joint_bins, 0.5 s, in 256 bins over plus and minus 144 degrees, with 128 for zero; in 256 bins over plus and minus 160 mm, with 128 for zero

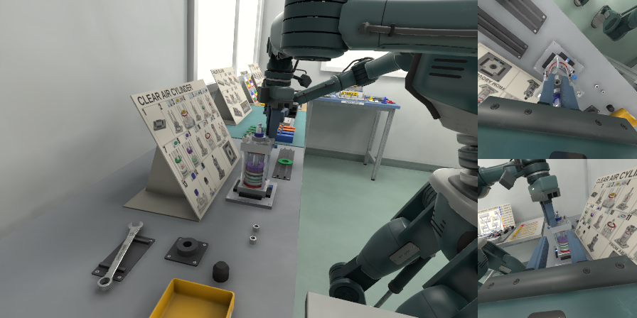R joints 39 70 -66 85 -6 70 -117, 424 -256 966, 12 99 -1, 99 -12 0, 34. L joints 89 -1 -94 81 -91 86 -72, 419 -91 951, 1 0 -100, -42 91 0, 12. Torso joints 415. Base. Camera 376 608 1143, 16 -92 -37, -98 -20 7

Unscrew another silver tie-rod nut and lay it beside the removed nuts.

128 128 128 128 128 128 128 79 128 128 128 128 128 128 174 0 128 128 128 128
